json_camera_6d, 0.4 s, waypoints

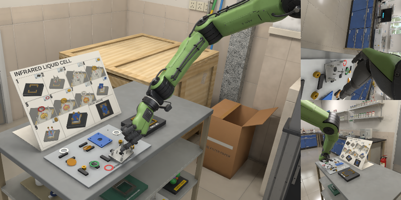R -93 133 1059, -77 55 32, 6 56 -83, 64, tips 15 -7 125, 16 100 126, 6 43 74, -10 40 66. Base. Camera 658, 7 -90 -42
{"arm": {"position": [-0.093, 0.133, 1.059], "rotation": [0.632, 0.620, 0.465, 0.057, 0.561, -0.826], "gripper": 0.064, "thumb": [0.015, -0.007, 0.125], "index": [0.016, 0.100, 0.126], "middle": [0.006, 0.043, 0.074], "ring": [-0.010, 0.040, 0.066]}, "base": [0.000, 0.000, 0.000]}

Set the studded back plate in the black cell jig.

{"arm": {"position": [-0.095, 0.180, 1.081], "rotation": [0.576, 0.684, 0.447, 0.041, 0.522, -0.852], "gripper": 0.064, "thumb": [0.015, -0.007, 0.125], "index": [0.016, 0.100, 0.126], "middle": [0.006, 0.043, 0.074], "ring": [-0.010, 0.040, 0.066]}, "base": [0.000, 0.000, 0.000]}
